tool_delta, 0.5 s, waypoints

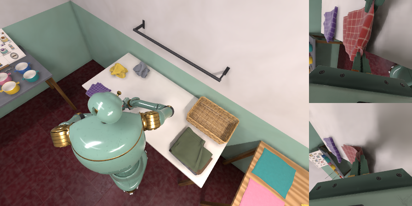R -222 1251 718, -62 73 30, 57 68 -47, 3. L -298 1253 623, -40 73 55, 57 67 -48, 3. Base. Camera 1288, 5 86 51, 100 -6 0

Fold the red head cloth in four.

R500517498500500500501 L500517498500500500501
